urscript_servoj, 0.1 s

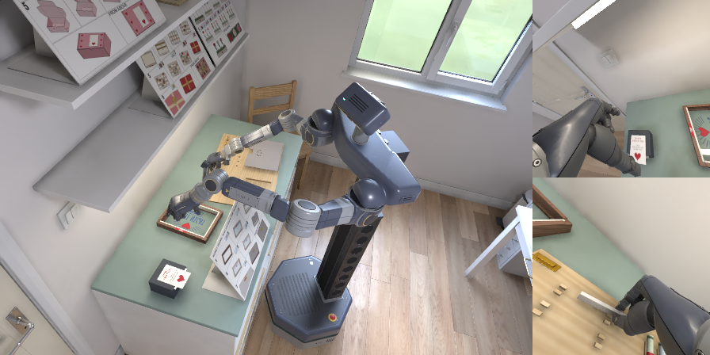R joints 79 65 -112 62 49 -23 37, 501 -533 31, 5 -2 -100, 92 -40 5, 0, tips 15 35 125, 17 51 125, 6 44 69, -10 40 61, -20 40 55. L joints 13 111 -105 53 98 -55 41, 692 42 403, 1 -14 -99, -100 8 -2, 64, tips 15 7 125, 15 -101 125, 6 -44 74, -9 -40 66, -21 -40 60. Torso joints 680. Base. Camera 694 877 1422, -24 -67 -70, -96 25 9
servoj([1.3743, 1.1282, -1.9530, 1.0889, 0.8565, -0.4082, 0.6388]) # right
rq_move(255) # right
set_thumb([0.015, 0.035, 0.125]) # right
set_index([0.017, 0.051, 0.125]) # right
set_middle([0.006, 0.044, 0.069]) # right
set_ring([-0.010, 0.040, 0.061]) # right
set_little([-0.020, 0.040, 0.055]) # right
servoj([0.2308, 1.9292, -1.8361, 0.9298, 1.7124, -0.9673, 0.7147]) # left
rq_move(85) # left
set_thumb([0.015, 0.007, 0.125]) # left
set_index([0.015, -0.101, 0.125]) # left
set_middle([0.006, -0.044, 0.074]) # left
set_ring([-0.009, -0.040, 0.066]) # left
set_little([-0.021, -0.040, 0.060]) # left
set_torso([0.680])
set_base([0.000, 0.000, 0.0000])

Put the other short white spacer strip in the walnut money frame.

servoj([1.3883, 1.1579, -1.9535, 1.1299, 0.8645, -0.4307, 0.6495]) # right
set_thumb([0.016, 0.046, 0.121]) # right
set_index([0.017, 0.047, 0.123]) # right
set_middle([0.006, 0.044, 0.066]) # right
set_ring([-0.010, 0.041, 0.058]) # right
set_little([-0.021, 0.040, 0.053]) # right
servoj([0.2316, 1.9285, -1.8369, 0.9317, 1.7115, -0.9656, 0.7161]) # left
rq_move(86) # left
set_thumb([0.016, 0.007, 0.124]) # left
set_middle([0.006, -0.044, 0.075]) # left
set_base([0.000, 0.000, -0.0005])
